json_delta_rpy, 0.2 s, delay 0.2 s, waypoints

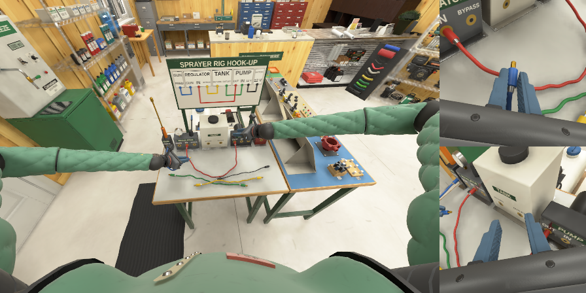R 789 -121 230, 54 64 -54, 77 -64 0, 34. L 704 200 87, 52 -61 -60, -76 -65 0, 14. Base. Head -1 48. Camera 144 -1 834, 66 -2 -75, -2 -100 0

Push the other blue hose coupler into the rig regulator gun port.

{"right": {"position": {"x": -0.4, "y": -0.9, "z": 0.3}, "rotation": {"roll": 0.0, "pitch": -0.1, "yaw": -0.6}}, "left": {"position": {"x": 19.4, "y": 21.6, "z": 0.6}, "rotation": {"roll": -0.2, "pitch": -0.4, "yaw": 18.0}, "grip": 0.00}, "base": {"forward": 0.0, "left": -0.1, "turn_left": 0.0}}
